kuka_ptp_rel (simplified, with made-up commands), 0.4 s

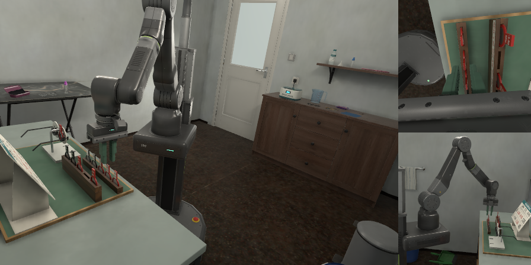R joints -1 37 93 0 50 -55, 522 -60 922, -1 -1 -100, 83 -56 0, 18. Torso joints 466. Camera 1190 300 1311, -93 -11 -35, -16 98 12

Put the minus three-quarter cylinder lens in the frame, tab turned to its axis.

PTP_REL {A1 -0.08, A2 0.24, A3 0.00, A4 0.00, A5 -0.22, A6 0.08}
